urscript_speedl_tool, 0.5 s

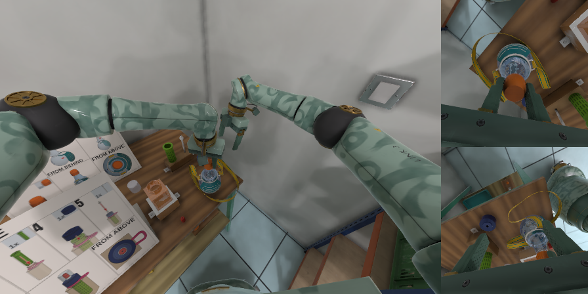R 31 410 452, -21 97 -14, 55 0 -83, 90. L -44 428 343, 1 100 6, -97 -1 25, 35. Base. Camera 1392, 0 71 71, 100 0 0

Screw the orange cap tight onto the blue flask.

speedl(in_tool([0.000, 0.000, 0.000, 0.00, 0.00, 0.00]), a=5) # right
rq_move(46) # right
speedl(in_tool([0.000, 0.000, -0.001, 0.01, 0.00, 0.31]), a=5) # left
rq_move(117) # left
set_base([0.000, 0.000, 0.000])
